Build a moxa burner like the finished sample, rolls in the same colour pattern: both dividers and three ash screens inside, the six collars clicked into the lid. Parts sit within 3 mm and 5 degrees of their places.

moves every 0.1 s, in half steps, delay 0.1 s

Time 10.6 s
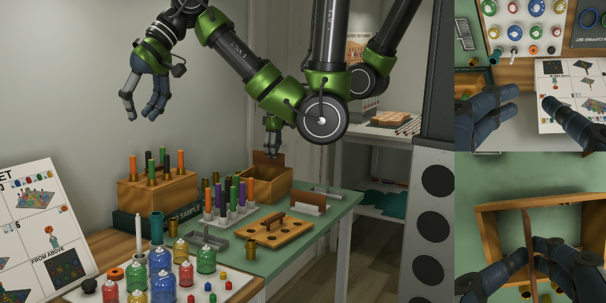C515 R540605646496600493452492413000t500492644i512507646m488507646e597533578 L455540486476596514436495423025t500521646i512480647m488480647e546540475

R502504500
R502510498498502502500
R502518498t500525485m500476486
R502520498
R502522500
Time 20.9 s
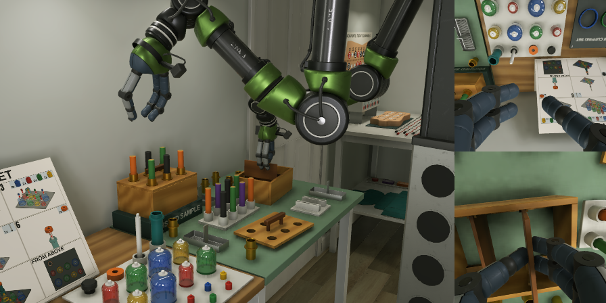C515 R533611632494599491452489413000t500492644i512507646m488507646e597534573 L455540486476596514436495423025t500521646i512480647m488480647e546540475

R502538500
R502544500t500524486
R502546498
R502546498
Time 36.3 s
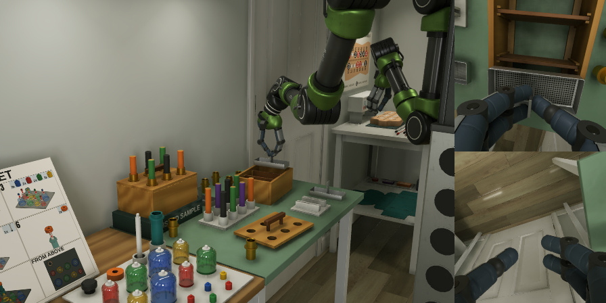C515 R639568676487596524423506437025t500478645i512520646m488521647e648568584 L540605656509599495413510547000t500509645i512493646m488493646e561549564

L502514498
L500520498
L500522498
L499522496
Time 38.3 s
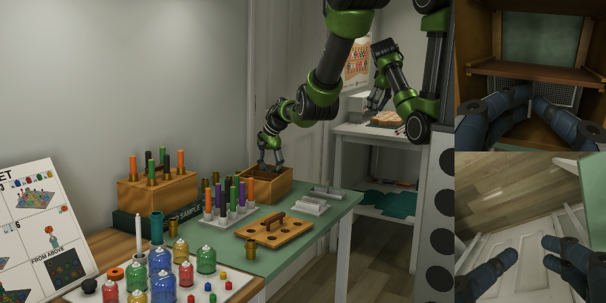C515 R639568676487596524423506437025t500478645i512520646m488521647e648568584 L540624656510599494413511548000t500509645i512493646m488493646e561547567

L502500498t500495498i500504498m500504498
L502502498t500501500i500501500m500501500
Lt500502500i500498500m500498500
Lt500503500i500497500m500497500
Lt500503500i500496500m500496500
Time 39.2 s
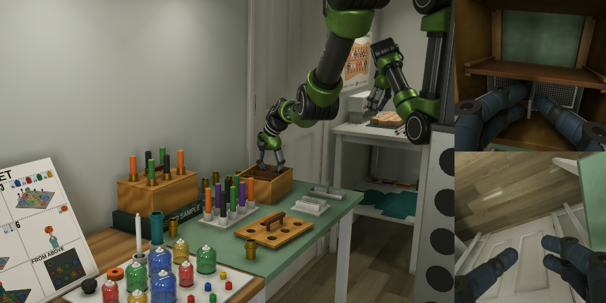C515 R639568676487596524423506437025t500478645i512520646m488521647e648568584 L540624656510599494413511548010t500515645i512487647m488487647e561547567

L500474498
L497450496
L485422489
L467408478t500501500i500499500m500499500
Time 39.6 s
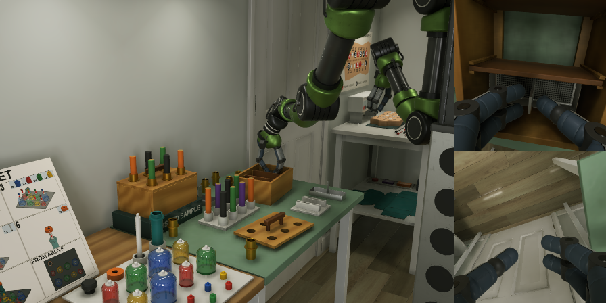C515 R639568676487596524423506437025t500478645i512520646m488521647e648568584 L540623656510599494413511548013t500516645i512486647m488486647e561547566

L428430455500502500500
L389464437
L361498420500504500500i500499500m500499500
L348512414
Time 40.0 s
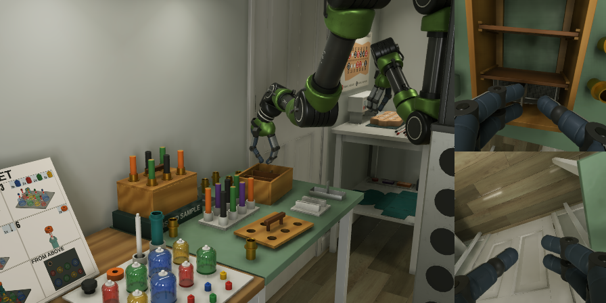C515 R639568676487596524423505437025t500478645i512520646m488521647e648568584 L532610651509599495413511548014t500516645i512485647m488485647e558551560

L343518411500504502500
L343520409500504502500
L345518409500504502500
L347518410500504502500
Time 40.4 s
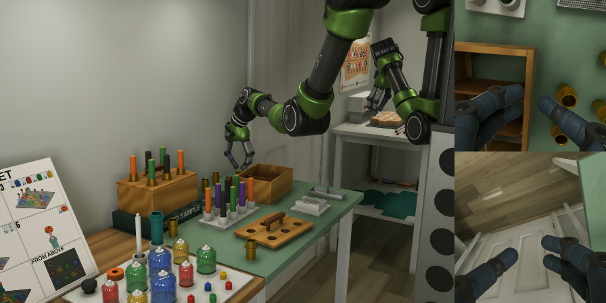C515 R638568676487596524423506437025t500478645i512520646m488521647e648568584 L508613638509599494414511550015t500516645i512484647m488485647e551555552

L357518417
L370518424500504502500
L401520443
L431520459
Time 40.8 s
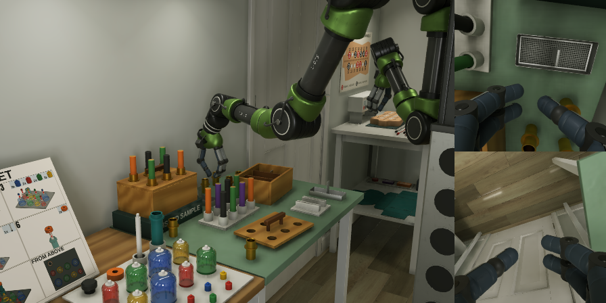C515 R639568676487596524423506437025t500478645i512520646m488521647e648568584 L485616625509599494415510552015t500516645i512484647m488484647e543555547

L463516477
hold
L495504495
L499500496
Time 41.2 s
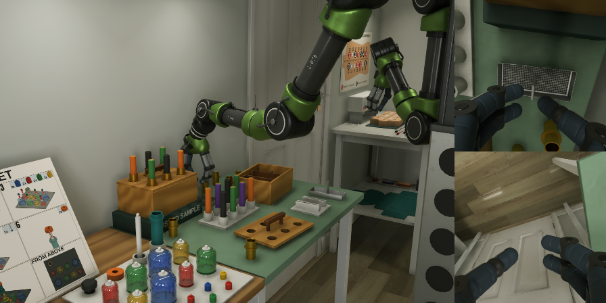C515 R638568676487596524423506437025t500478645i512520646m488521647e648568584 L476619620508599494416510553015t500516645i512484647m488484647e539555546

hold
hold
L502516498
L502532498502500500500
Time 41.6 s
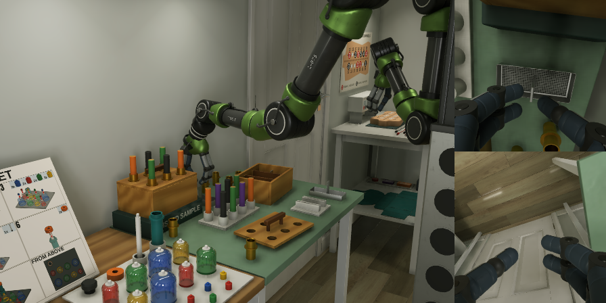C515 R638568676487596524423506437025t500478645i512520646m488521647e648568584 L476619620508600494416510553015t500516645i512484647m488484647e539555545

L502542498
L502540498t500496500i500504500m500504500
L500530498i500505500m500505500
L502518498t500496500i500505500m500505500
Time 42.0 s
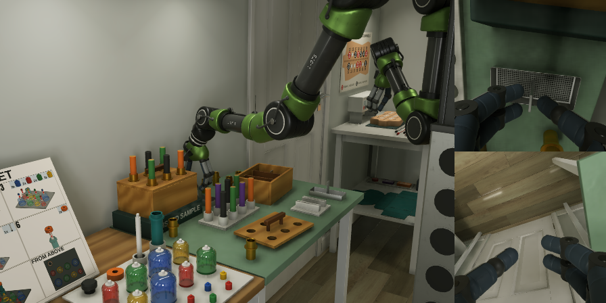C515 R638568676487596524423506437025t500478645i512520646m488521647e648568584 L476625620509600495416510553012t500515645i512486647m488486647e539555546

Lt500495500i500505500m500505500
Li500505500m500505500
Lt500495500i500505500m500505500
Lt500495500i500505500m500505500
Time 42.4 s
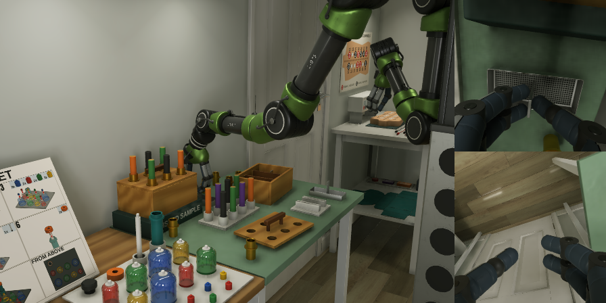C515 R638568676487596524423506437025t500478645i512520646m488521647e648568584 L476627620508600495416510553002t500510645i512491647m488491647e539555546

Lt500498499i500502499m500502499
Lt500494497i500505497m500505497
L500496498t500491495i500508496m500508496
L500478498t500490495i500508496m500508496
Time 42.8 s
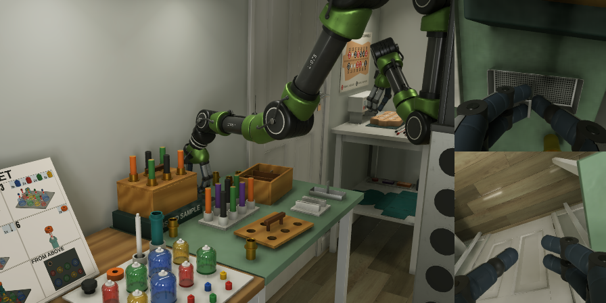C515 R639568676487596524423506437025t500478645i512520646m488521647e648568584 L476627620508600495416510553000t500509645i512493647m488493647e539555546

L502452500t500490495i500508496
L506420501m500508497
L515396503
L535382511
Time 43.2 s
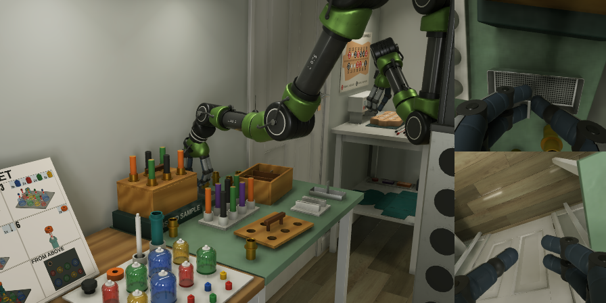C515 R638568676487596524423506437025t500478645i512520646m488521647e648568584 L477619620508600495416509553000t500508645i512493646m488493646e540555545

L561384520500498500500
L597406534
L627434544498496498500
L647462552498496498500
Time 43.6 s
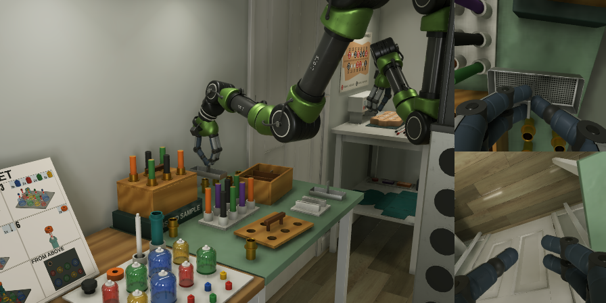C515 R638568676487596524423506437025t500478645i512520646m488521647e648568584 L484604623508600496415509552000t500508645i512493646m488493647e543556545

L656478556500494498500
L661494557
L658504556500494498500
L645512552
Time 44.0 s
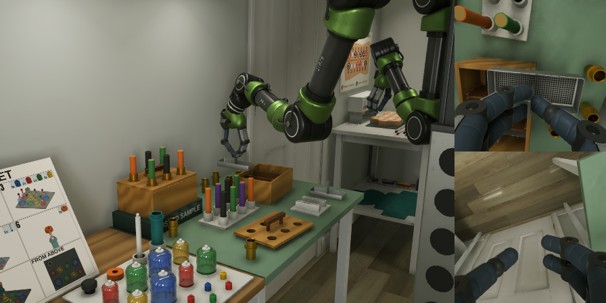C515 R639568676487596524423506437025t500478645i512520646m488521647e648568584 L510600633508600495414510550000t500508645i512493646m488493647e551557547

L628516546500496498500
L597522534
L566526521
L537520511
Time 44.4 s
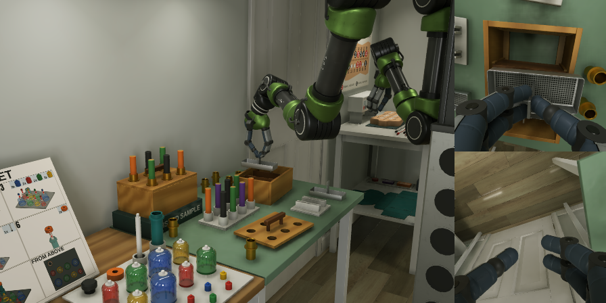C515 R639568676487596524423506437025t500478645i512520646m488521647e648568584 L529603640509599495413510548000t500508645i512493646m488493647e558557551

hold
hold
hold
hold
L500500498502504498500
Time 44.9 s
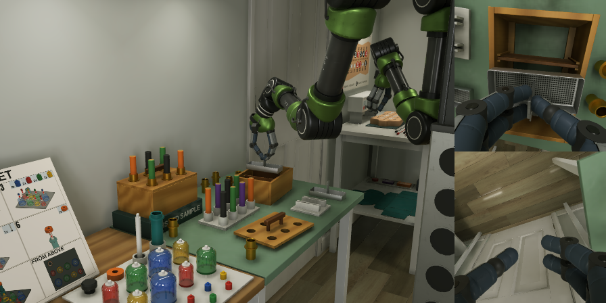C515 R639568676487596524423506437025t500478645i512520646m488521647e648568584 L532605641509599495413511548000t500508645i512493646m488493647e560557551

L497502496501506496500
L497506496501506496500
L499510496
L500516498t500491496i500508497m500509496
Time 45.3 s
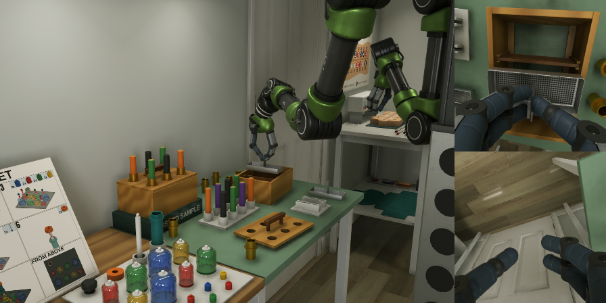C515 R639568676487596524423506437025t500478645i512520646m488521647e648568584 L532605641511599495414512550000t500508645i512493646m488493647e559557551

L502522498
L502524498
L500522498
L500516498t500493497i500507497m500507497
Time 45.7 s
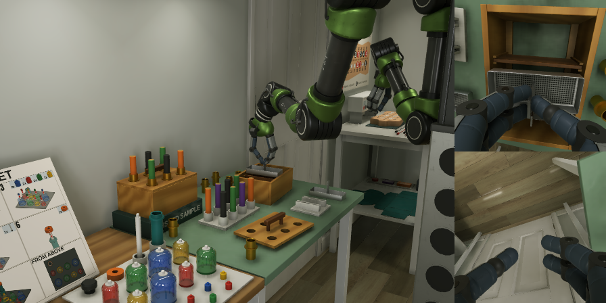C515 R639568676487596524423506437025t500478645i512520646m488521647e648568584 L532609641511599495415512551000t500508645i512493646m488493646e559557551

Lt500494498i500506498m500506498
hold
hold
Lm500506497
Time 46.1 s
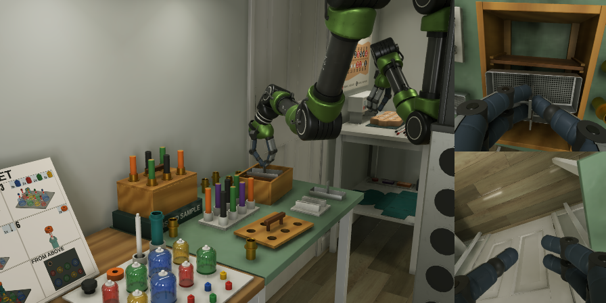C515 R639568676487596524423506437025t500478645i512520646m488521647e648568584 L532611642511599495415512551000t500509645i512493647m488493647e559557551

hold
L501496496
L501486496
L499474496
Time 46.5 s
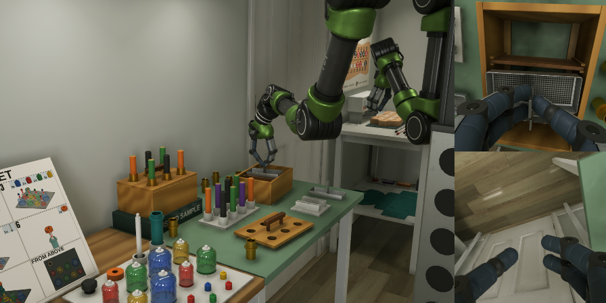C515 R639568676487596524423506437025t500478645i512520646m488521647e648568584 L532610641511599495415512551000t500509645i512493647m488494646e559557551

L500466498
L500464498
L500474498
hold
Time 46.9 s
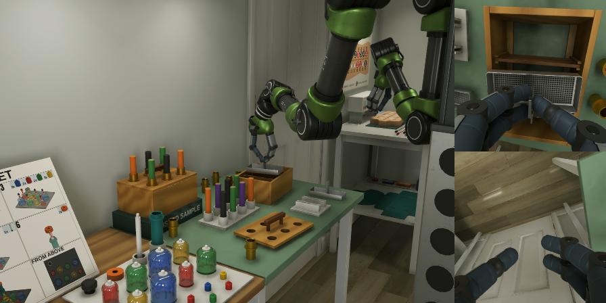C515 R639568676487596524423506437025t500478645i512520646m488521647e648568584 L532606641511599495415512551000t500509645i512493647m488494646e559557551

hold
hold
hold
L502498498499504506500t500491496i500508497
L504500497498508511500t500490495i500508496m500507497
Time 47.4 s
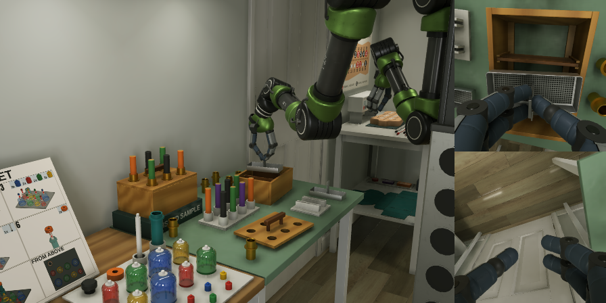C515 R639568676487596524423506437025t500478645i512520646m488521647e648568584 L532605641511599495415512551000t500509645i512493647m488494646e559557551

L504502497498508511500
L501504496
L501506496
L499506496
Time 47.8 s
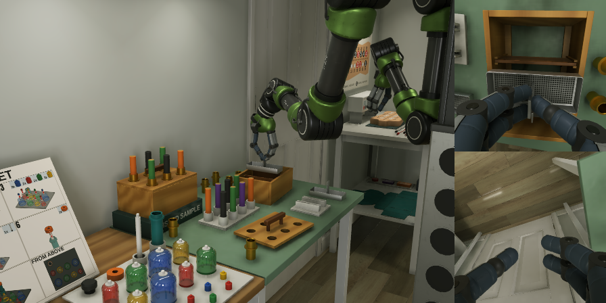C515 R639568676487596524423506437025t500478645i512520646m488521647e648568584 L532605641507600494416509553000t500508645i512493646m488494646e560557551

L500512498
L500518498
L500522498
L500522498
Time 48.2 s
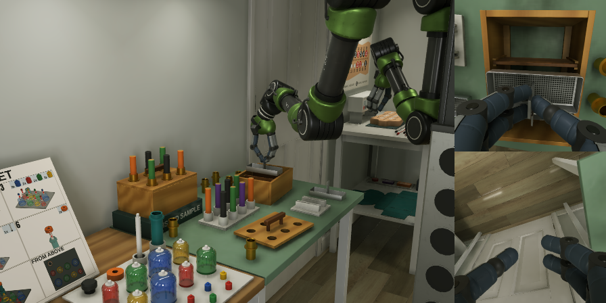C515 R639568676487596524423506437025t500478645i512520646m488521647e648568584 L532607641506600494416509554000t500508645i512493646m488494646e560557551

L501516496
hold
Lt500492497i500507497m500506497
Lt500494498i500506498m500505498
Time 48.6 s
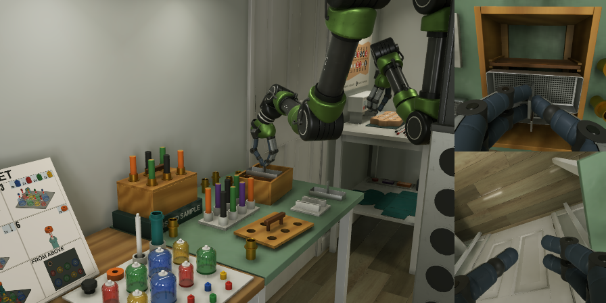C515 R639568676487596524423506437025t500478645i512520646m488521647e648568584 L532610641506600494416509554000t500508645i512493646m488494646e560557550

L500498498
hold
L500500498t500493497
L500516498
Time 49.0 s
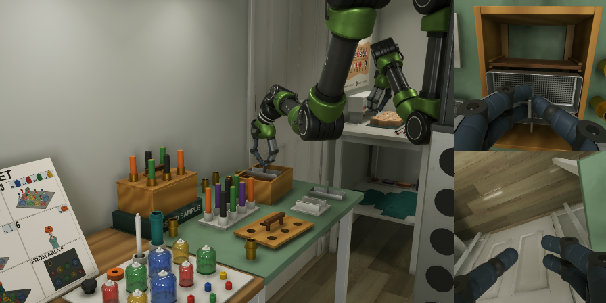C515 R639568676487596524423506437025t500478645i512520646m488521647e648568584 L532610641506600494416508554000t500509645i512493647m488493646e560557550

L500534498
L499550496
L499560496
L501558496
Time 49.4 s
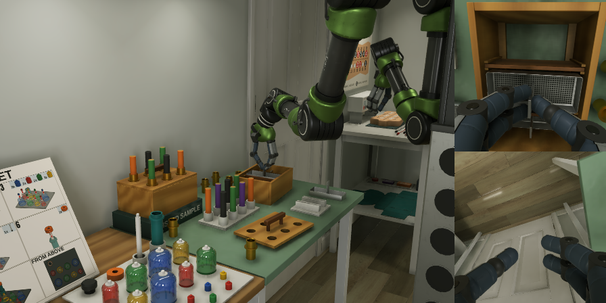C515 R639568676487596524423506437025t500478645i512520646m488521647e648568584 L532614641506600494416508554000t500509645i512493647m488493646e560557550

L502550498
L502532498
hold
hold
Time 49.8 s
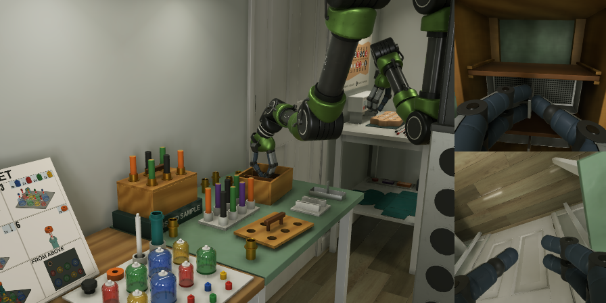C515 R639568676487596524423506437025t500478645i512520646m488521647e648568584 L532623641506600494416509554000t500508645i512493647m488493646e560557551

L500500498
hold
hold
L500500498t500495498i500505498m500504499
